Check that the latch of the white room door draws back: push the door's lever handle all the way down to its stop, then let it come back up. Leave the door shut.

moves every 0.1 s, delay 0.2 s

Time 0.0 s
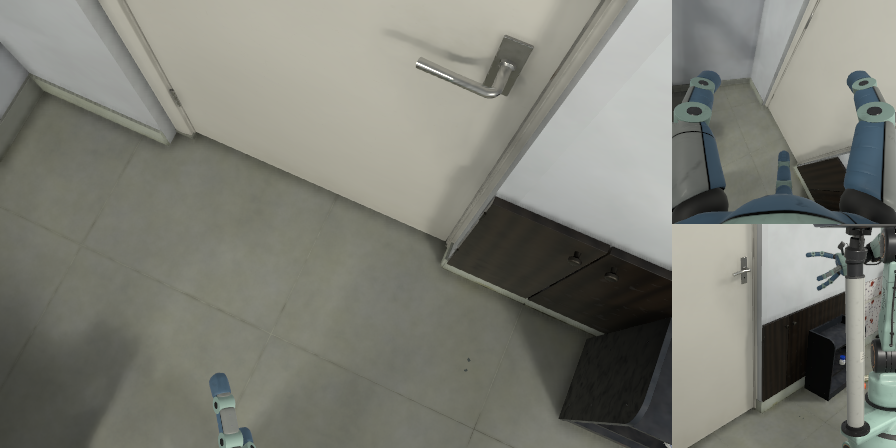C576 R459685240460537584591510539142t500418647i571541647m429541647e404639169

hold
R502501503501500499500
R504504506502499498500
R508507512503499498500
R513510520503500497500
R517513527504500496500
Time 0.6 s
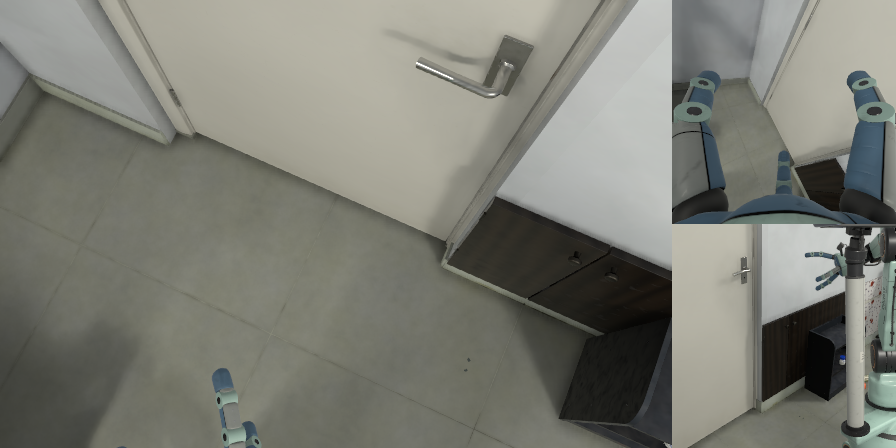C576 R461687243460535584591507541142t500418647i571541647m429541647e407638170

R519515532504501496500
R522518536505502496500
R524520539505503496500
R524520540504504495500
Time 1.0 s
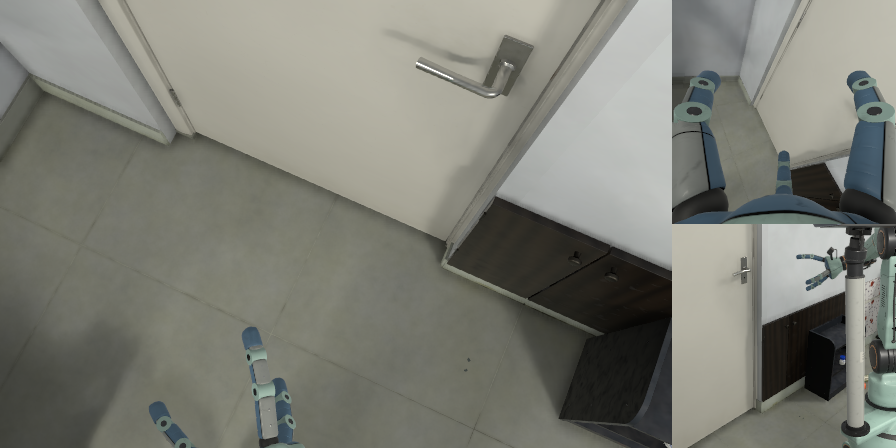C576 R470693257462532587592499540142t500418647i571541647m429541647e420639173

R524520540504504494500
R525521540504505494500
R525521541504506494500
R525521541504507493500
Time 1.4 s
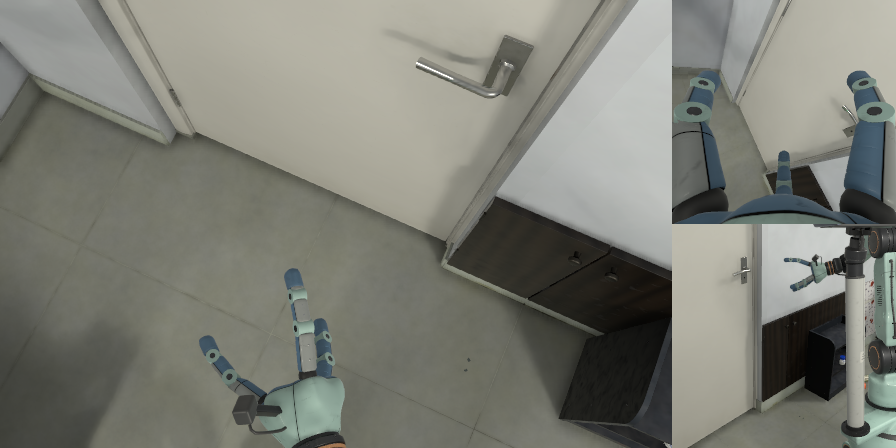C576 R482703277470529591593489534142t500418647i571541647m429541647e434643181

R525521540504507492500
R525521540503508492500
R524520540503508493500
R524520541502508493500
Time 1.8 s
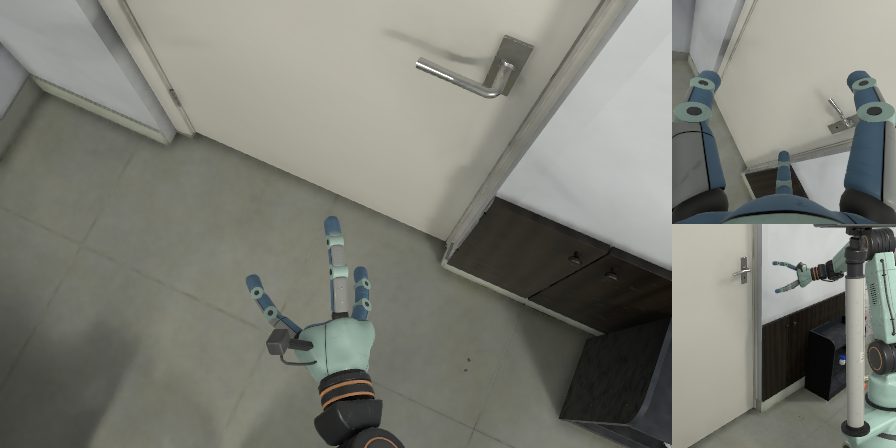C576 R492711293481528594594478526142t500418647i571541647m429541647e444650190

R525520541502509493500
R525520540502510493500
R524520540502510493500
R524519541502510494500
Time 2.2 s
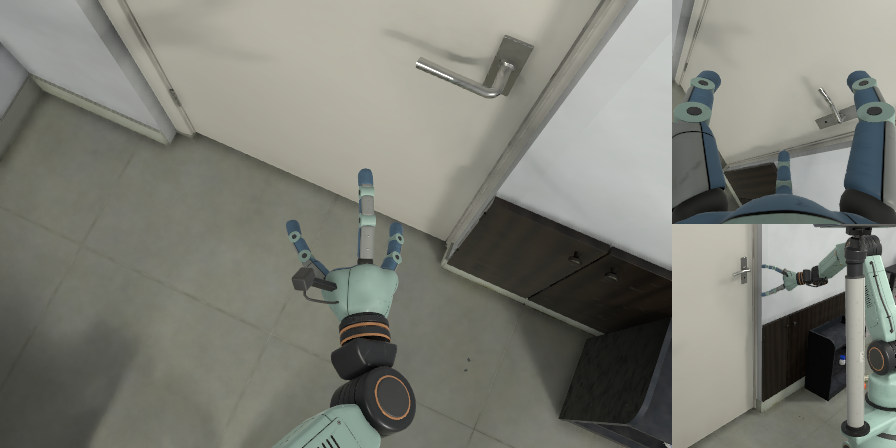C576 R503720311495526596594468514142t500418647i571541647m429541647e452659201

R523519541501510494500
R523518540501510495500
R522517538501510496500
R520515536501511496500
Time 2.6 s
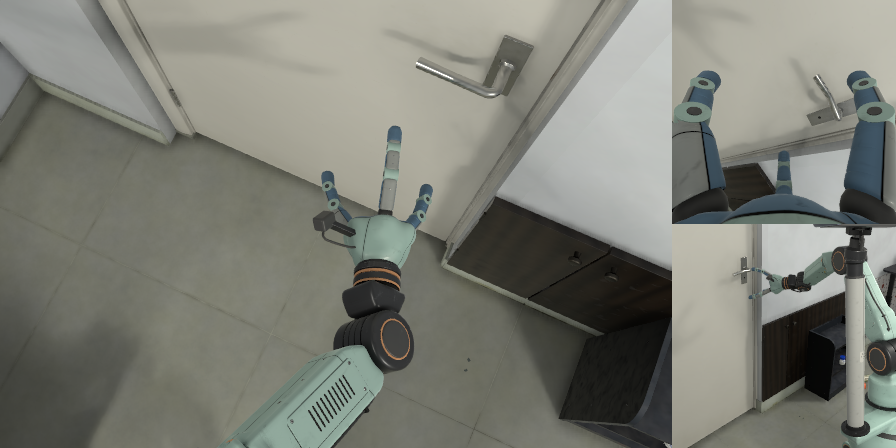C576 R515729331512524596591459499142t500418647i571541647m429541647e457670213

R518513534501511496500
R515510530501510497500
R512507526501508498500
R509503518501507498500
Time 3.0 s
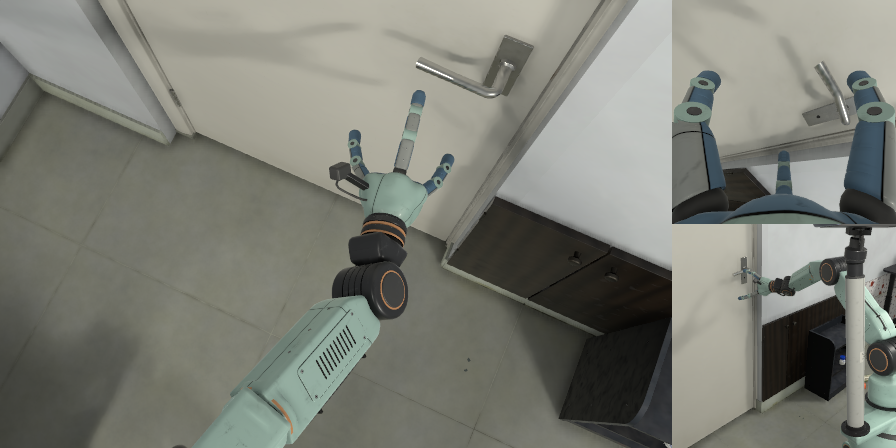C576 R522734344526522594588455487142t500418647i571541647m429541647e459683223

R507501512500506498500
R504500507500504499500
R502500503500502499500
hold
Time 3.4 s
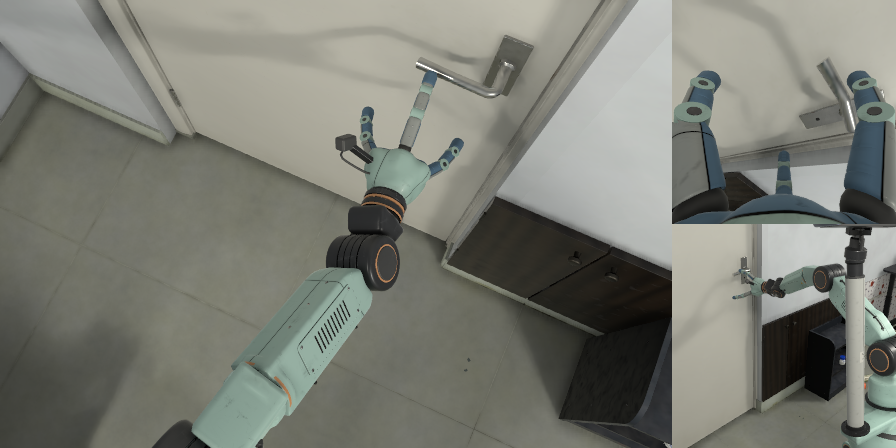C576 R525735350533521592586453479142t500418647i571541647m429541647e459688227

hold
hold
R501499503500501500500
R502499506500502500500
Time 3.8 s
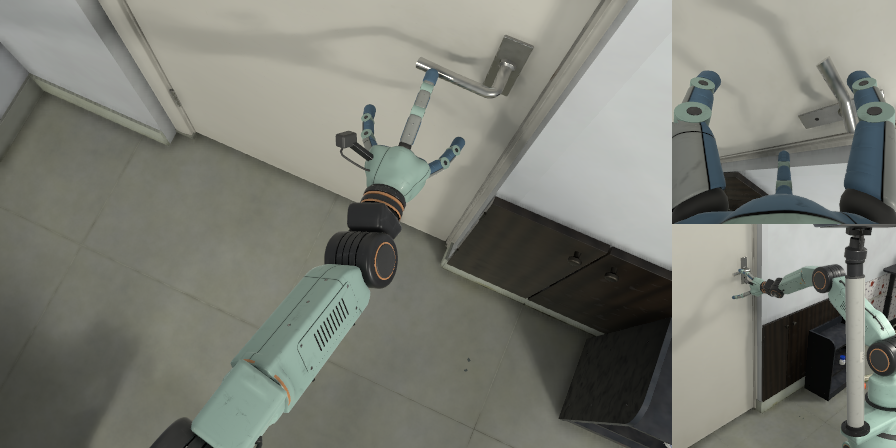C576 R525735350534521592586453479142t500418647i571541647m429541647e459688227

R504499510500503499500
R506499513500504499500
R507499515500504499500
R507501514500504499500
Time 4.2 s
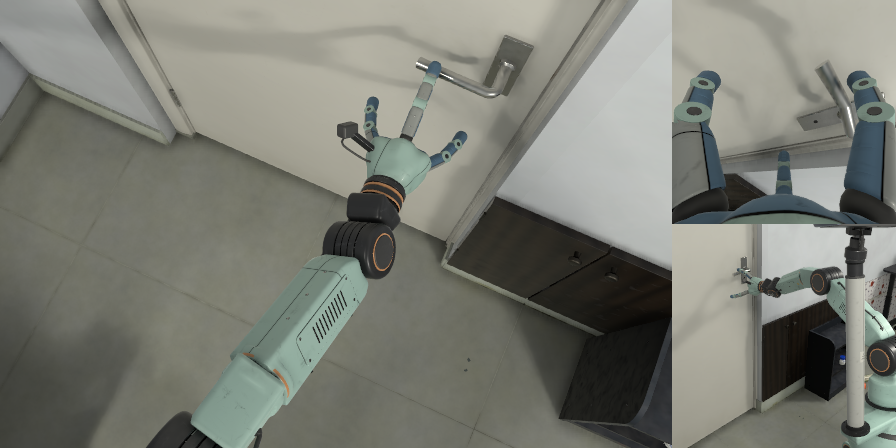C576 R527734354538521590584452475142t500418647i571541647m429541647e458692230

R505503510500503499500
R503505505499502498500
R503507501498501496500
R504508499498500495500
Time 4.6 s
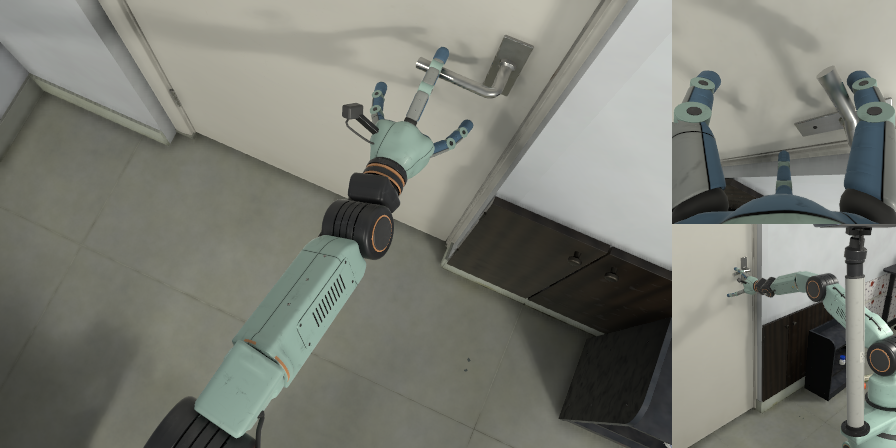C576 R529735359543521588582450472142t500418647i571541647m429541647e458699233

R506511498496499493500
R508514498495499490500
R511516498494499488500i494496503
R513517497493498486500i491495505
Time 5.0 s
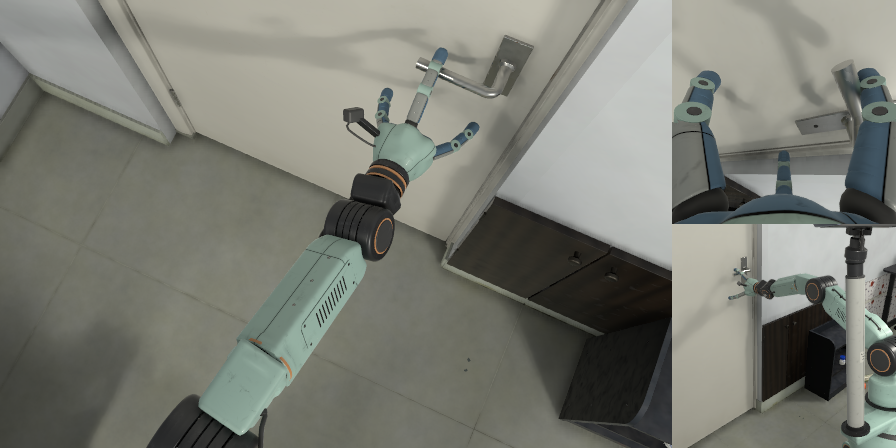C576 R532739358544520587576440475142t500418647i577545643m429541647e459702234

R514518495492498486500i489494506
R515519494491499486500i487493507
R516517493492499487500i484492508
R517517493493499489500i482491508
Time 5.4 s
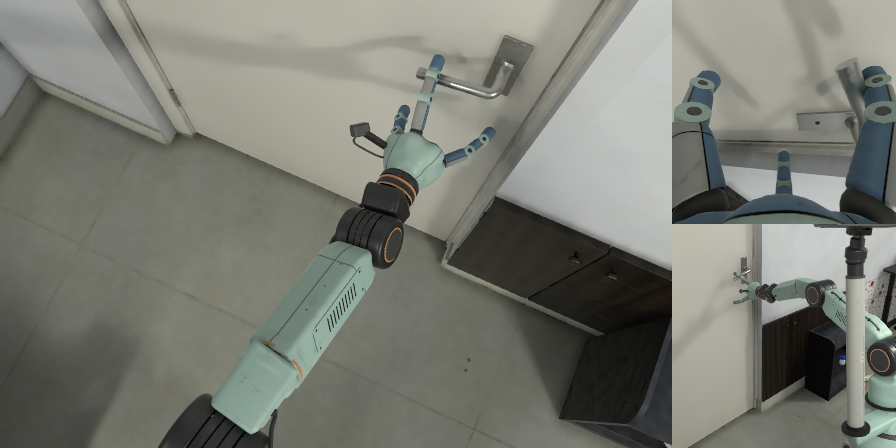C576 R537744356547519586561423484142t500418647i580545642m429541647e462706234

R517516494494500492500i481491508
R515516495496501494500i479491509
R514515496498502497500i479491508
R513516497498503500500i478491509
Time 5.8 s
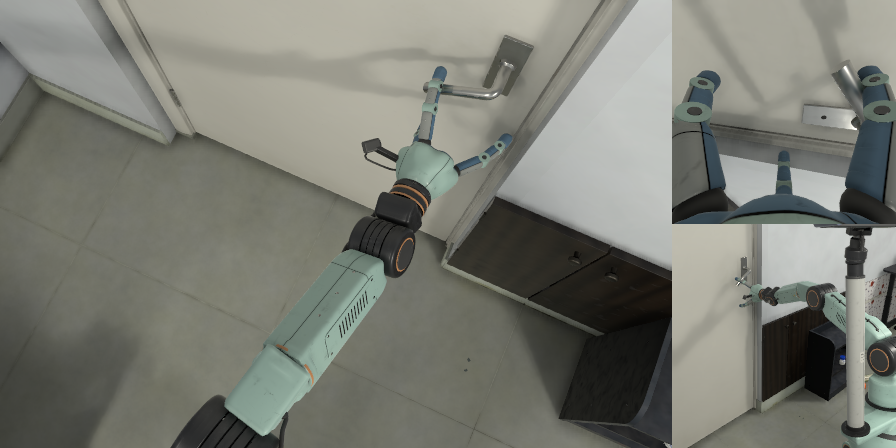C576 R542748354548518586549413490142t500418647i578543643m429541647e465711233

R511514498499503501500i476491509
R511514498i472491511
Ri469490512
R509513498i465488513
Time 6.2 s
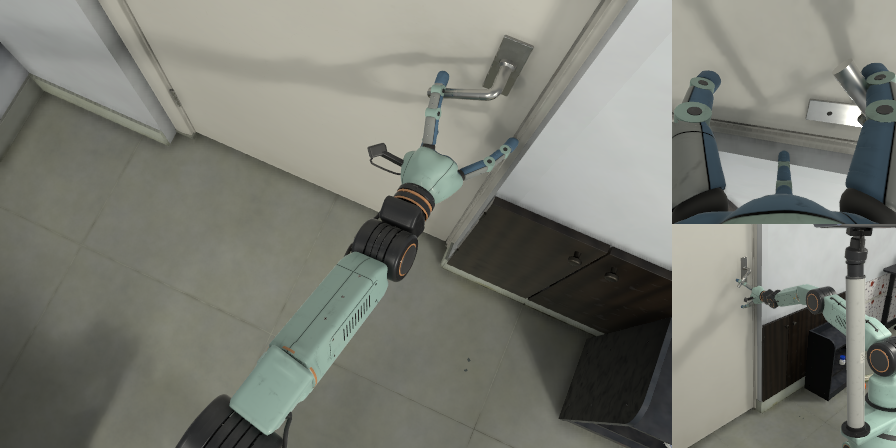C576 R544750354550515585546412489142t500418647i583544640m429541647e465714234

Ri462487513
Ri459486514
R508512498i457486514
R507511499i455485513
R505508500i453484513
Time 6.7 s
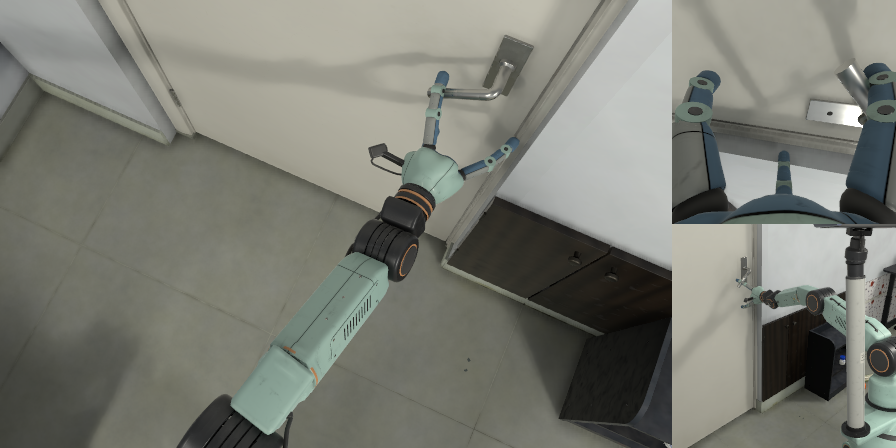C576 R544750354550515585545411489142t500418647i581545641m429541647e465715234

R502504501498501505500i453484512
R499501503498501507500i454485511
R496499505500502510500
R494498506501502512500i465489506
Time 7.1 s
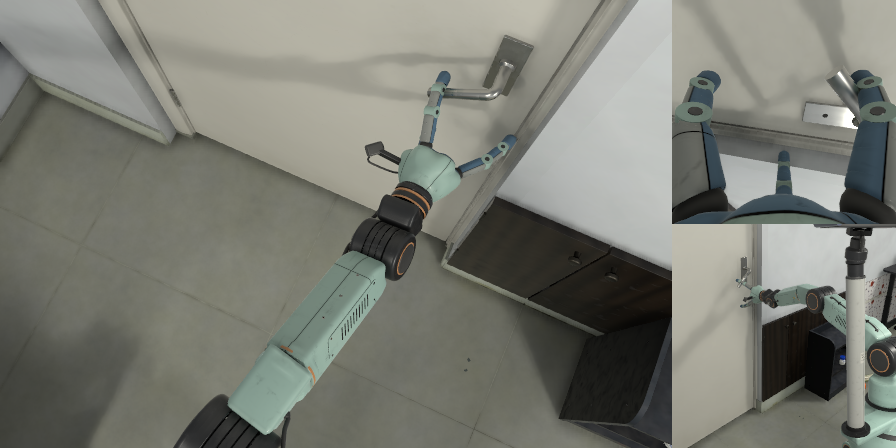C576 R541747355549516586548413489142t500418647i564537649m429541647e464712234

R492497507503502514500i472492504
R490495507505502515500i481496502
R489492506506503516500i490499501
R490492505506503516500i496501500
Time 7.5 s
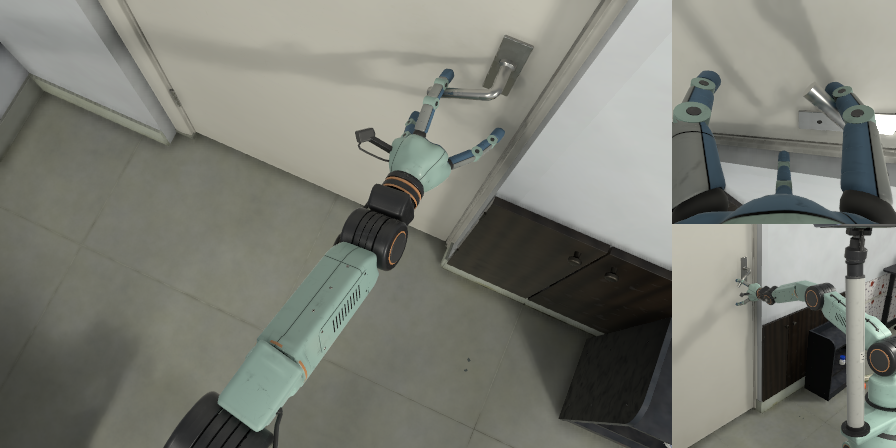C576 R536743358547518586562424482132t500418647i549532653m429541647e462708235

R491492505506502515500i500503500
R493493504505502514500i503504499
R494494503504502512500i504504499
R496495503504502510500i504504499
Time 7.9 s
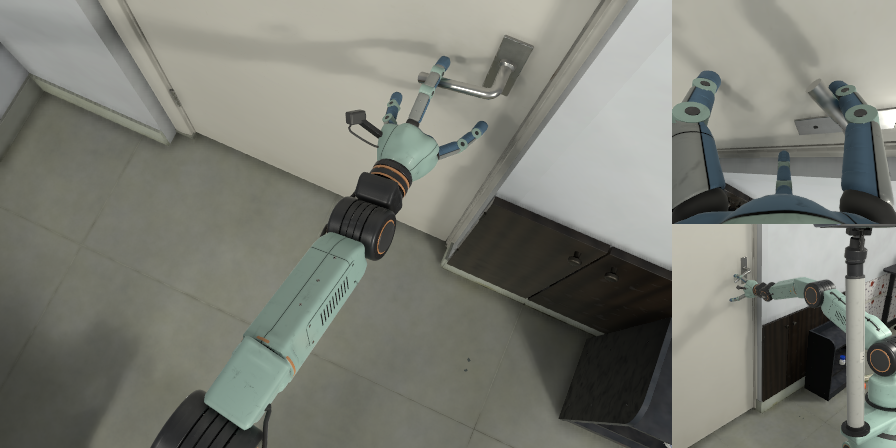C576 R532738360546520587575440474139t500418647i558536651m429541647e459704235

R497497502503501508500i503503499
R497499502502501507500i502502499
R498499501502501505500i501501500
R498498501501501504500i500499500
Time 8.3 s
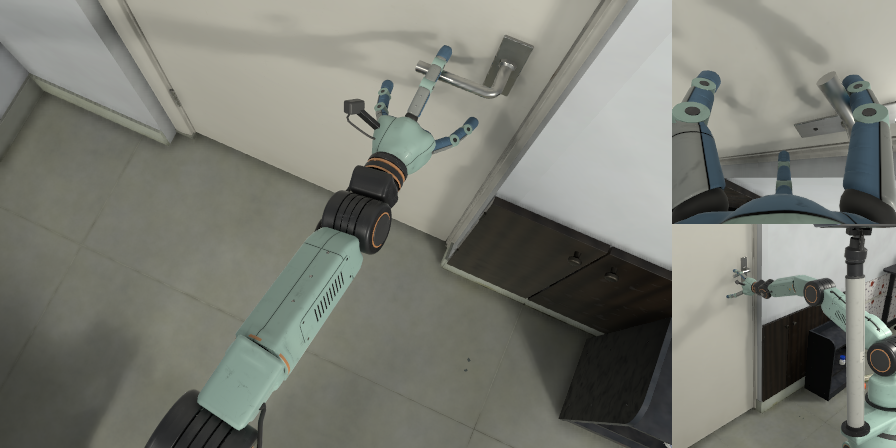C576 R531736361545520587580448470142t500418647i567541648m429541647e458703235

R498497500501500503500i499499501
R498494497i498498501
R495490488500498501500i499499500
R490488478500497500500i501499499
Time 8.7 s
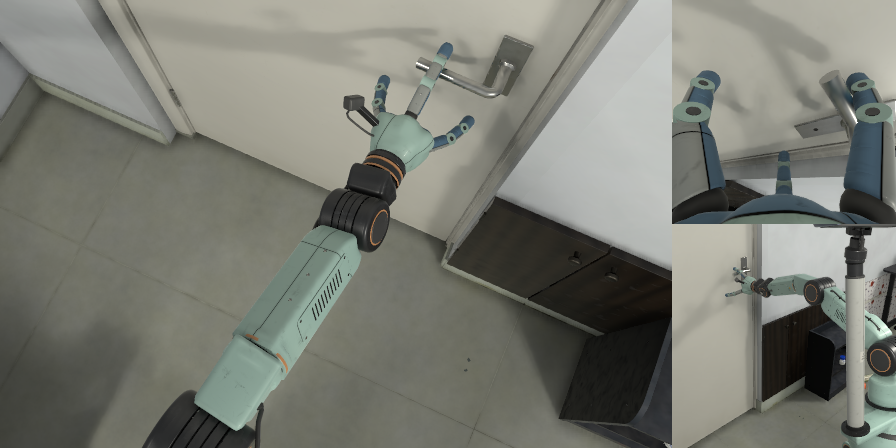C576 R530734360545520587582452469142t500418647i569541648m429541647e458701234

R486490468499497500500i503500499
R483493463498497501500
R482494463499497501500
R484495466499497501500
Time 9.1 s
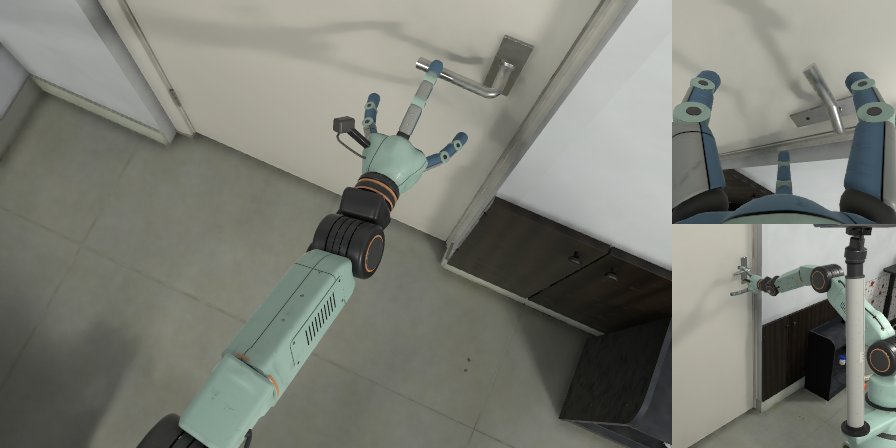C576 R524730347541521589583452473142t500418647i571541647m429541647e455682226

R488496474500498501500
R492497483501499500500
R496499493
R499500498
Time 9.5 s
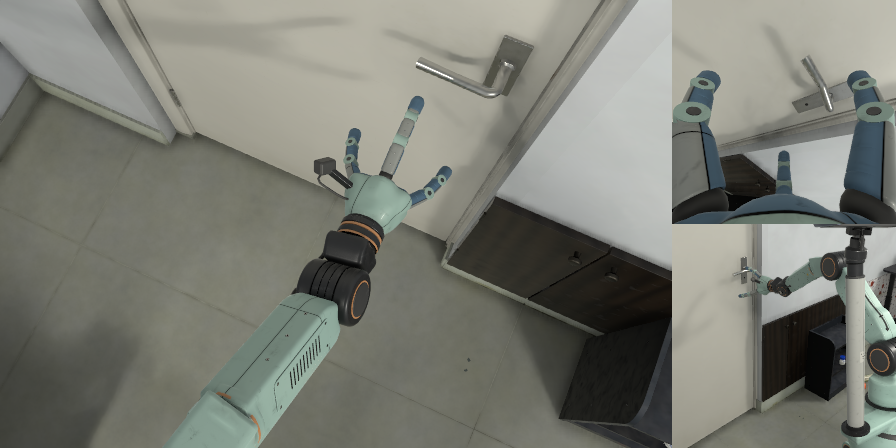C576 R518728336538521590584452475142t500418647i571541647m429541647e452672218

hold
hold
hold
hold
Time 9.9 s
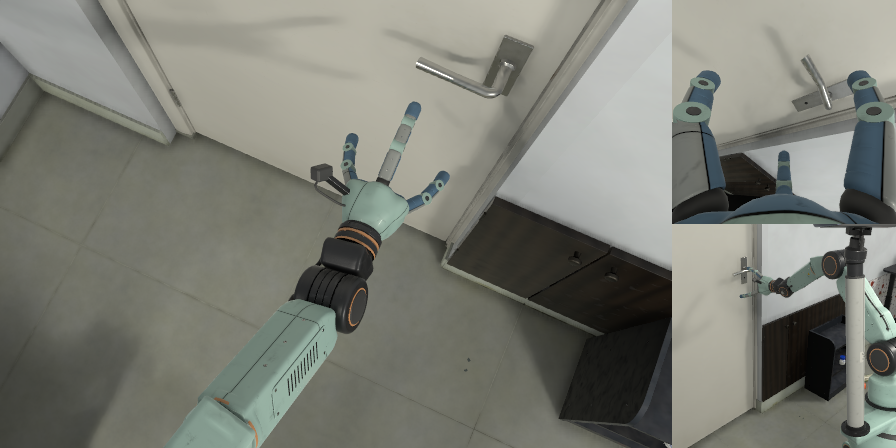C576 R518728335538521590584452475142t500418647i571541647m429541647e452671218

hold
hold
hold
hold
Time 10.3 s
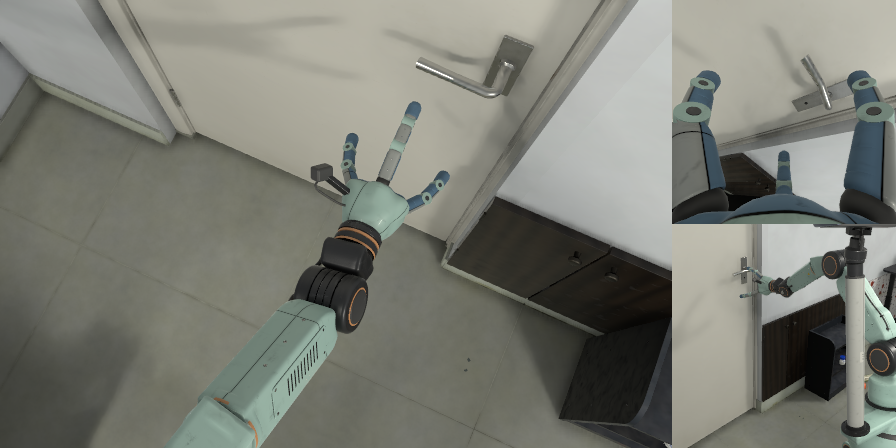C576 R518728335538521590584452475142t500418647i571541647m429541647e452671218

done
